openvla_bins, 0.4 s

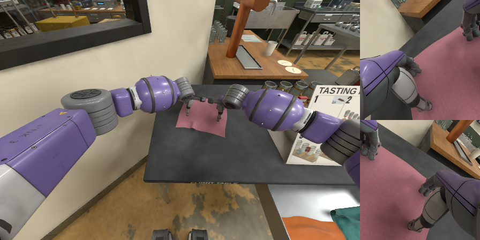R 207 -37 641, 0 64 77, 24 -75 62, 72, tips 15 3 124, 21 90 125, 4 90 125, -13 91 121. L 50 -67 665, 1 64 77, -23 75 -62, 72, tips 14 -4 125, 21 -90 125, 3 -91 125, -13 -91 122. Base. Head 0 50. Camera 1331, 0 -64 -77

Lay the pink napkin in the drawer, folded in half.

128 128 128 128 128 128 165 128 133 128 128 123 128 128 124 128 128 123 128 128 129 129 128 128 128 171 128 125 128 128 132 127 128 132 128 128 132 128 128 128 128 128 128
